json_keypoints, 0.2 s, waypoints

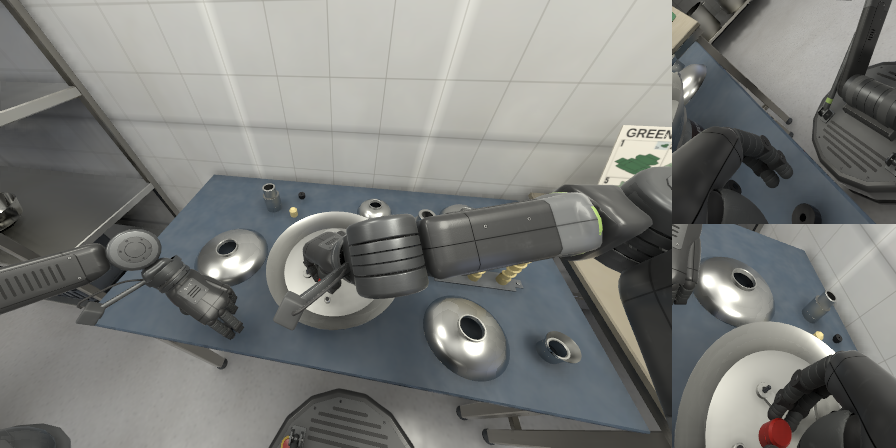R 346 81 173, 0 0 -100, 70 71 0, 17, tips 15 31 125, 24 63 125, 6 63 125, -11 42 56, -22 42 51. L 272 309 49, 0 0 -100, 26 97 0, 59, tips 15 -10 124, 23 -84 125, 6 -84 125, -10 -41 66, -21 -39 59. Base. Head 10 39. Camera 152 18 552, 66 13 -74, 17 -98 -2
{"right": {"points": [345.3, 81.4, 293.3, 332.9, 68.2, 173.3, 358.6, 94.5, 173.3], "thumb": [15.3, 31.3, 124.5], "index": [23.7, 63.5, 125.1], "middle": [6.3, 62.7, 125.2], "ring": [-10.6, 42.5, 55.8], "little": [-22.0, 41.6, 50.7]}, "left": {"points": [272.6, 309.3, 169.1, 282.4, 347.7, 49.1, 262.2, 271.2, 49.1], "thumb": [15.3, -9.7, 124.3], "index": [23.4, -83.6, 125.3], "middle": [6.4, -84.1, 125.3], "ring": [-9.7, -40.7, 66.4], "little": [-21.3, -39.3, 59.2]}, "base": [0.0, 0.0, 0.000], "head": [0.175, 0.682]}

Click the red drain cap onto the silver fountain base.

{"right": {"points": [344.4, 82.5, 262.7, 336.9, 74.7, 142.7, 352.4, 90.5, 142.8], "thumb": [14.8, 42.9, 120.9], "index": [22.8, 58.1, 123.5], "middle": [5.9, 57.5, 123.5], "ring": [-10.6, 43.5, 55.8], "little": [-21.5, 41.5, 50.6]}, "left": {"points": [273.3, 308.8, 169.8, 283.2, 347.3, 49.8, 262.9, 270.7, 49.7], "thumb": [15.4, -9.8, 124.3], "index": [23.3, -83.5, 125.3], "middle": [6.3, -84.3, 125.3], "ring": [-9.8, -40.7, 66.0], "little": [-20.7, -38.6, 58.5]}}
